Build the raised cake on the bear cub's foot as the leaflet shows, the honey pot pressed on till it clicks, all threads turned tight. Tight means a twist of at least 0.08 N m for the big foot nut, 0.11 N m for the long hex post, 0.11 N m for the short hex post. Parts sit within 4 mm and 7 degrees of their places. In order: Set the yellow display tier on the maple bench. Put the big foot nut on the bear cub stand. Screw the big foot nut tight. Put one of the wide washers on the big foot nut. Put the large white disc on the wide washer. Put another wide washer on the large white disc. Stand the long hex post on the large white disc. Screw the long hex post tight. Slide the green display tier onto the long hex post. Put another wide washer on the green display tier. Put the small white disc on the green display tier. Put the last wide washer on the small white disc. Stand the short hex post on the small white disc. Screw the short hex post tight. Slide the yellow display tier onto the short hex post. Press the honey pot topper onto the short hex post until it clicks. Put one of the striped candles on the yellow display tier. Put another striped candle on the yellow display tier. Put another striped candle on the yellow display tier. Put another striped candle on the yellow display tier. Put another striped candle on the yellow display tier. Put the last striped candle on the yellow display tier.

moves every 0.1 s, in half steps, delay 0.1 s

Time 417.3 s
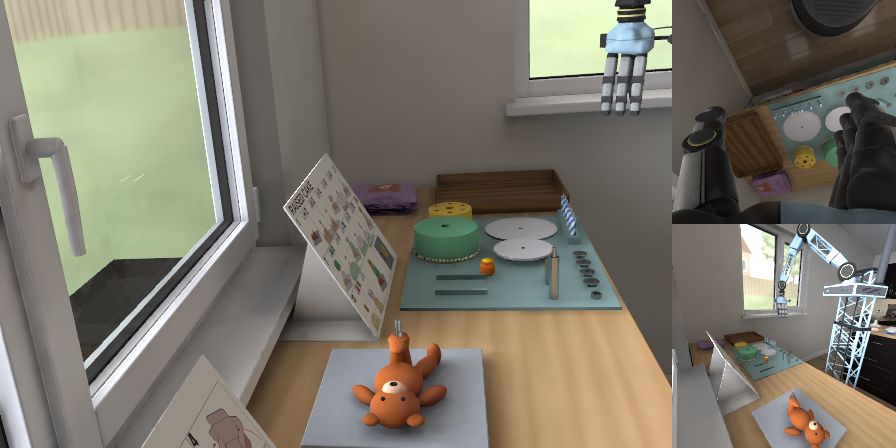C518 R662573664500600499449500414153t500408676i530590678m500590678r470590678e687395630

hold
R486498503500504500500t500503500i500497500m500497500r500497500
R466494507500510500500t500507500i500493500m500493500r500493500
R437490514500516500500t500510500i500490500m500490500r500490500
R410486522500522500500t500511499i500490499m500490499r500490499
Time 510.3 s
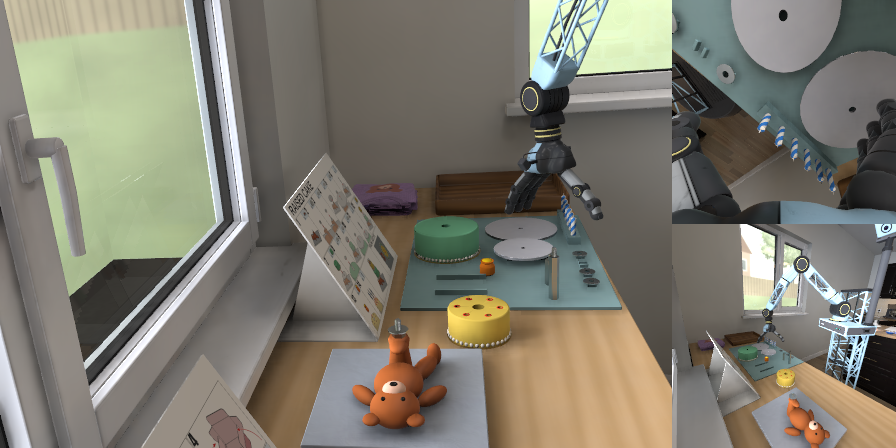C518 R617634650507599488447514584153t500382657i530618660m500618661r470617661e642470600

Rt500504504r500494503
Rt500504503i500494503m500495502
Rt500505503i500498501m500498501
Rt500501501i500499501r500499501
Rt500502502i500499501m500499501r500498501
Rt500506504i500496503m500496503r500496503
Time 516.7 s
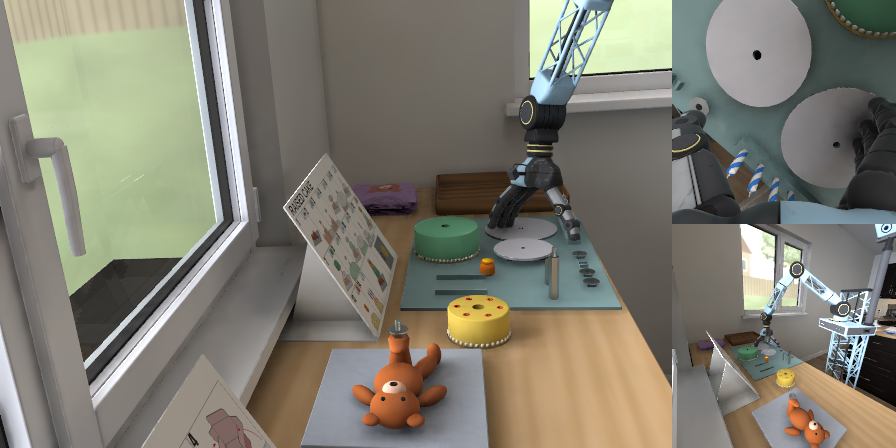C518 R605644650489598481446511583153t500387662i530610665m500611665r470611664e647477614

Rr500496503
R499506498t500502502i500498502m500497502r500497503
R499494498t500505504i500495504m500494504r500495504
R498480501t500506504i500494504m500494504r500494504
R496474512499496498500t500504502i500498501m500499501r500497502
R495476526506496498500t500509505i500496502m500497502r500495503
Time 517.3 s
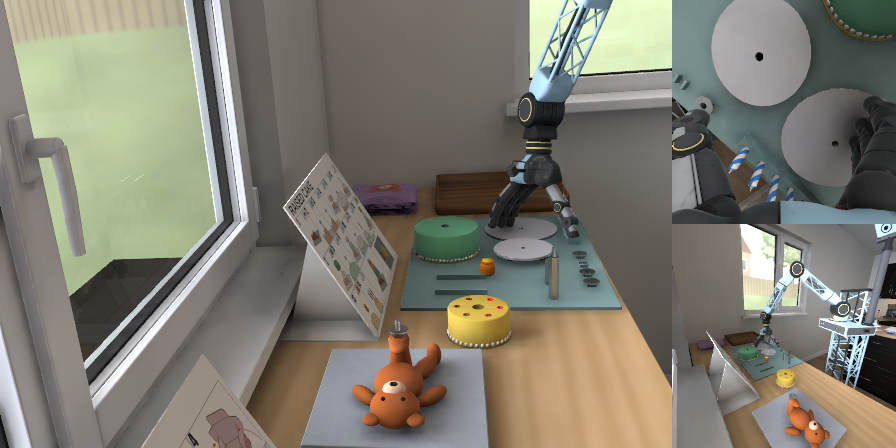C518 R604640651490597479445512582153t500392666i530606668m500606668r470607667e647476613

R493488543514494497500t500514508i500493504m500494504r500493504
R495502558519492495500t500499500i500499501m500499501r500498502
R494508562524490495500t500499500i500499501m500498501r500499501
R492510563524490495500t500493496i500503499m500502499r500502499
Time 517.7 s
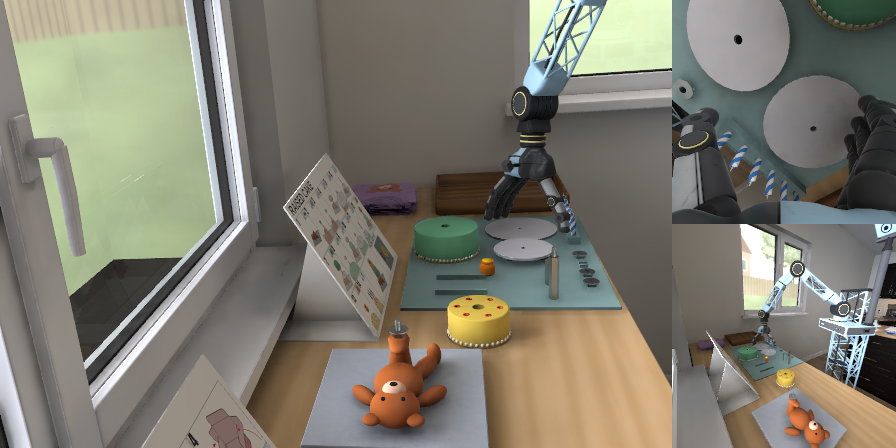C518 R603640662494599491440504580153t500397669i530603670m500603670r470604670e644477610

R493510560525492497500t500496498
R493514554523492498500
R497518536516494498500
R498524516
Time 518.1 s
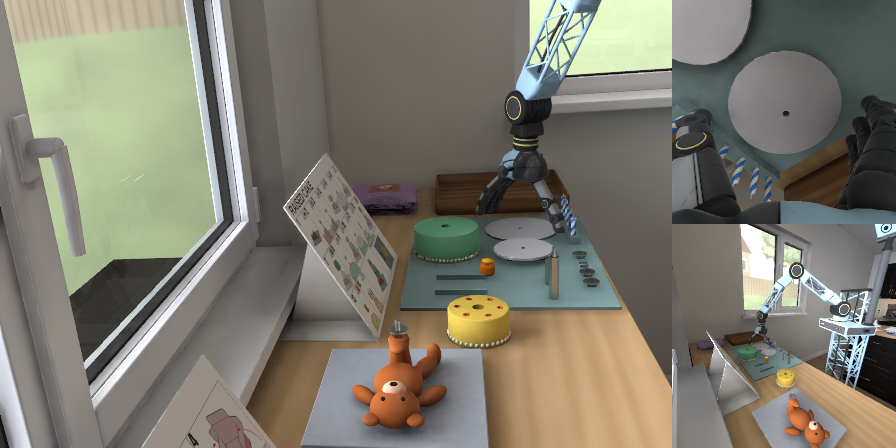C518 R602643673496600504436494577153t500393667i530605669m500604670r470604669e639481609

R499524503
R500520500
R495510504
R491506510
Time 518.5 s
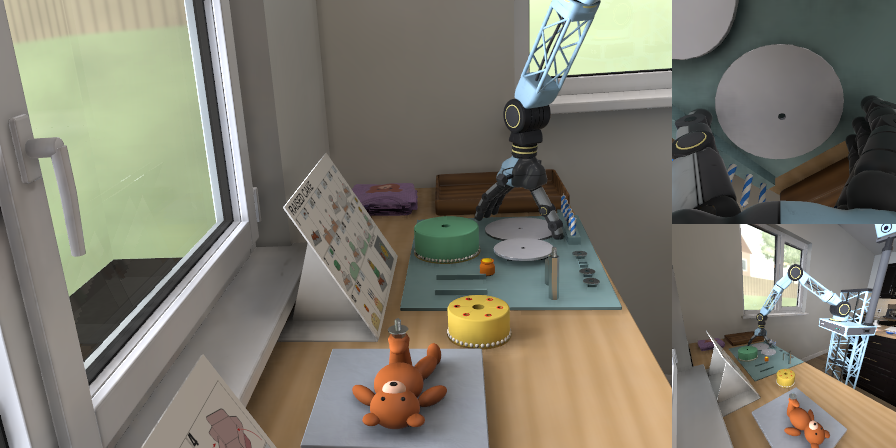C518 R601646673496600505436494576153t500392666i530605669m500604670r470604669e638484610

R487504516
R486502518t500502501
R484502519t500504502
R484502519
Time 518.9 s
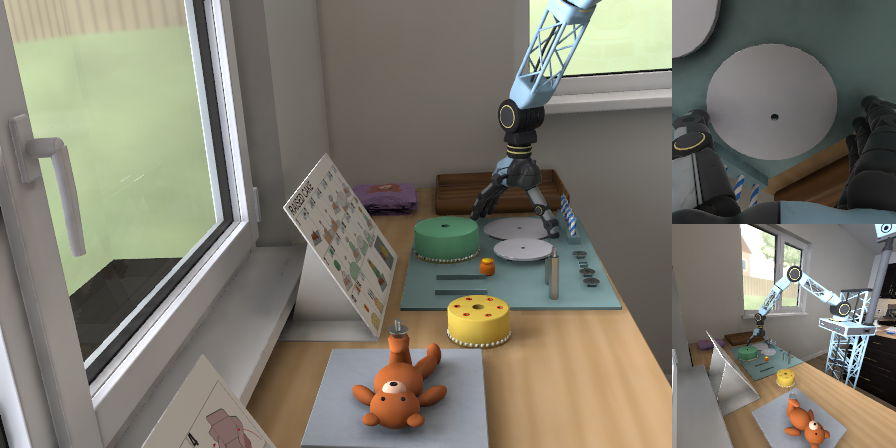C518 R599647677496600505436494576153t500391665i530605669m500604670r470604669e636486611

R483500522
R484500519t500505503
R490502513t500505503
hold
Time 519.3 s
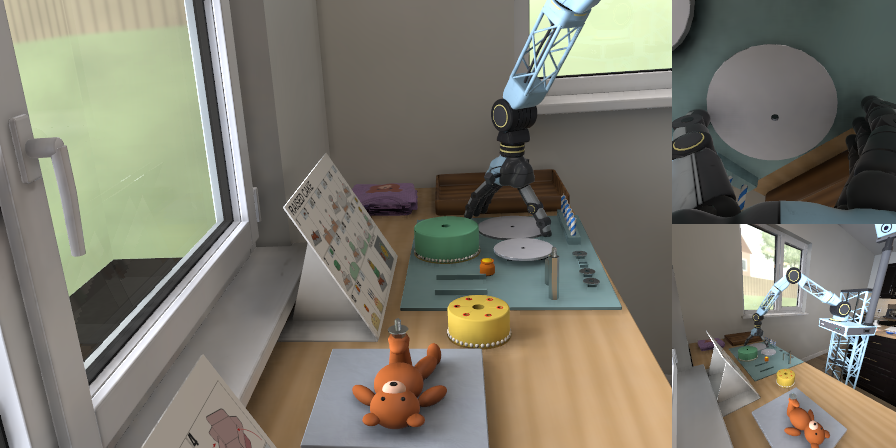C518 R596647680496600505436494576153t500391665i530605669m500604670r470604669e635489612

Rt500506504
hold
R501500502t500507504
R502496499503494501500t500507504
R505494496503486501500t500507504
R505494496501476502500
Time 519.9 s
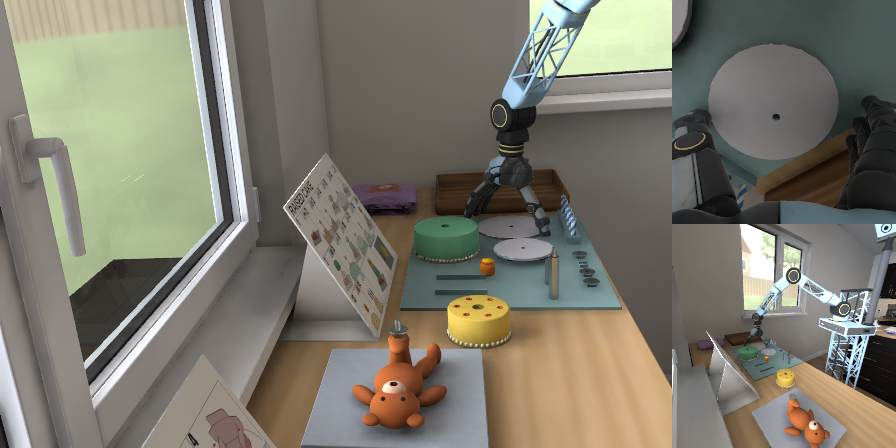C518 R596646680496600505434494575153t500394667i530605669m500604670r470604669e636488612

R503498497501466502500
R500500500501462502500t500501501
R500500500500462500500
R501504504500468500500t500499500
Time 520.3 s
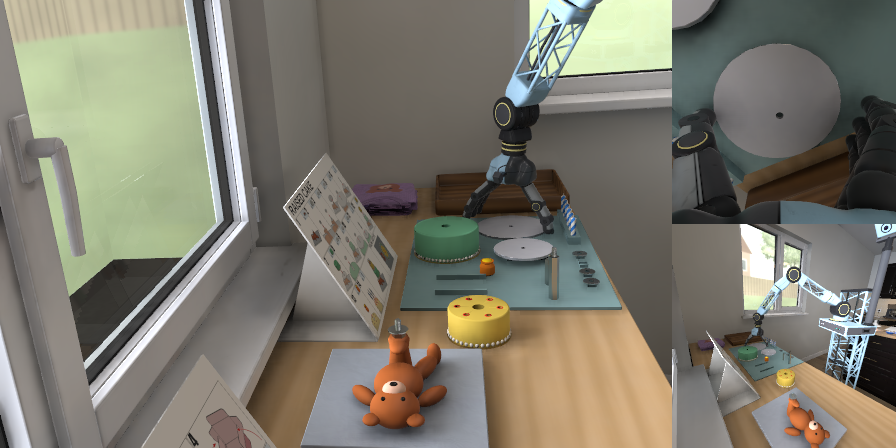C518 R596646679495600504418493557153t500397669i530605669m500604670r470604669e641487616

R499510503501476502500
R493508505501488502500t500499499
R488506507t500499500
R480506514t500500499
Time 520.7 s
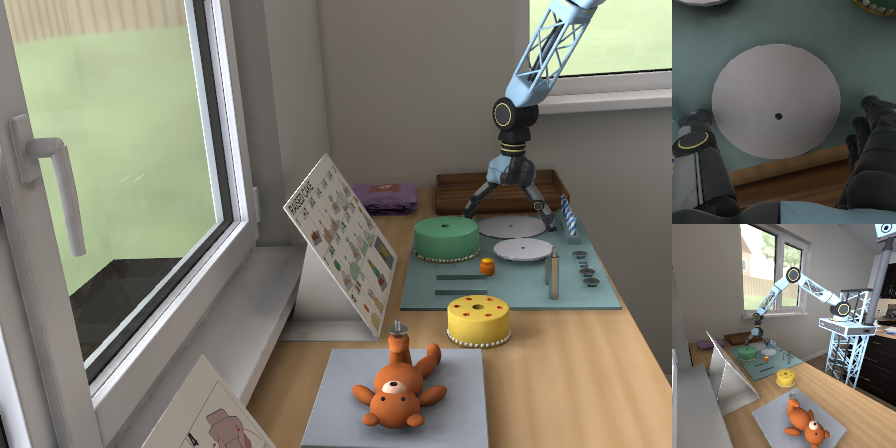C518 R595646680495600502411494545153t500394667i530605669m500604670r470604669e641488618

R472502517t500502501
R466502517e482520498
R462502519t500504502e481522496
R460502518t500505503e483524500
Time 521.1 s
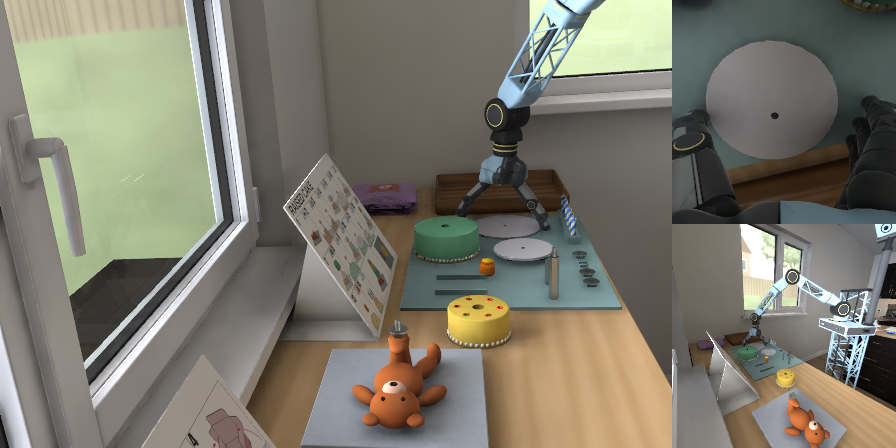C518 R590647683495600502411494545153t500391665i530605669m500604670r470604669e638492618

R462502519
R460502520
R462502519t500505504
R462502519t500506504
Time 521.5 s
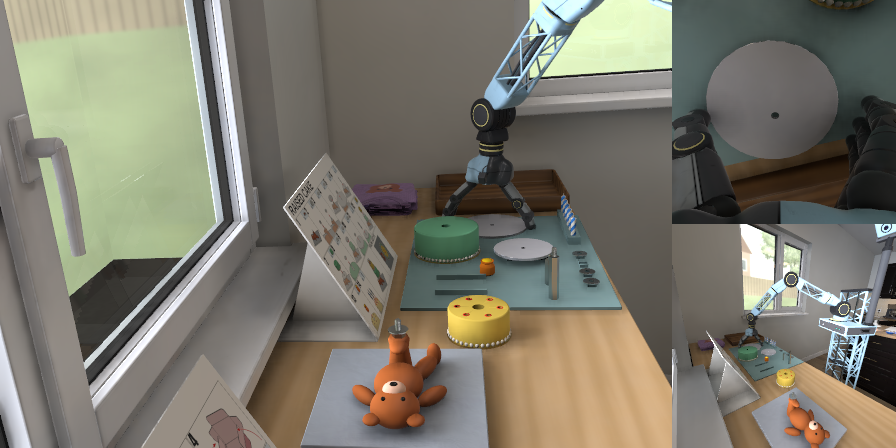C518 R582647687495600502411494545153t500391666i530605669m500604670r470604669e635498618

R460502520
R462504519
R460502520t500506503
R462504519
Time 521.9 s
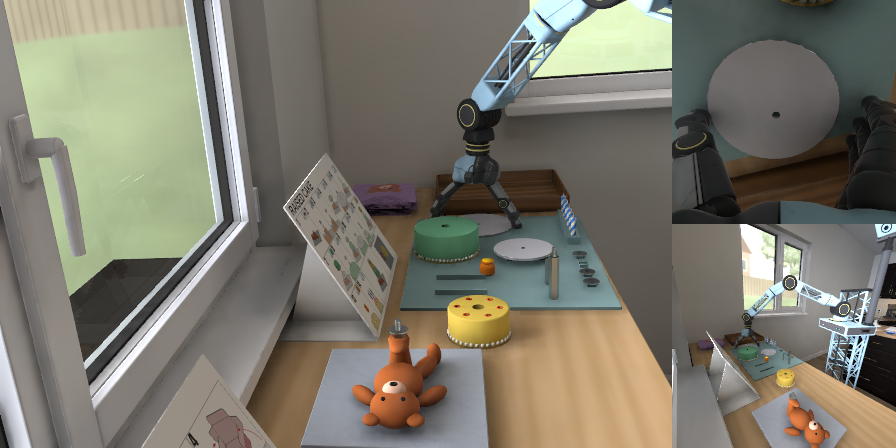C518 R574647691495600502411495545153t500393667i530605669m500604670r470604669e632504619

R462504519
R464504518
R469502514
R482502509
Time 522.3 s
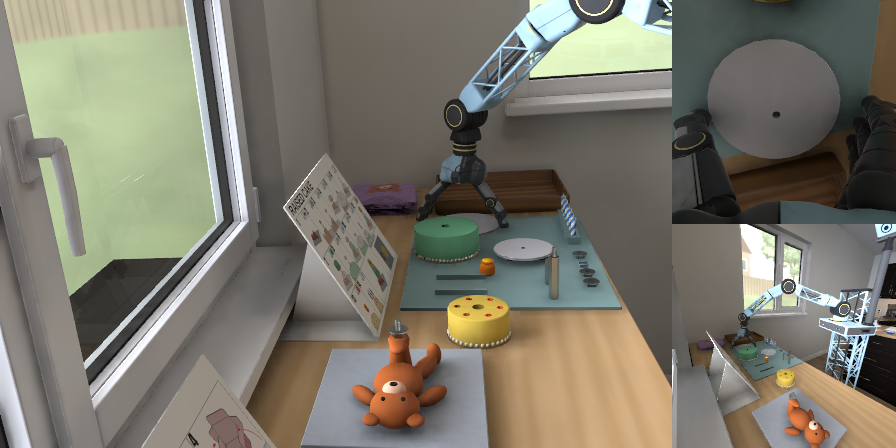C518 R567647694495600502411495545153t500393667i530605669m500604670r470604669e630511620

hold
Rt500506504
hold
hold
R499502503501496502500
